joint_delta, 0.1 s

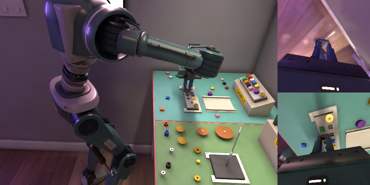R joints 74 44 -96 96 -104 75 1, 457 -204 843, -1 0 -100, 81 -58 0, 14. L joints 6 2 147 26 163 22 139, -7 320 404, -3 -1 -100, 100 1 -3, 21. Torso joints 430. Base. Camera -250 -831 1454, 45 68 -57, 84 -54 1

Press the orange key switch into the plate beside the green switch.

R495498498495496494499493 B500500500
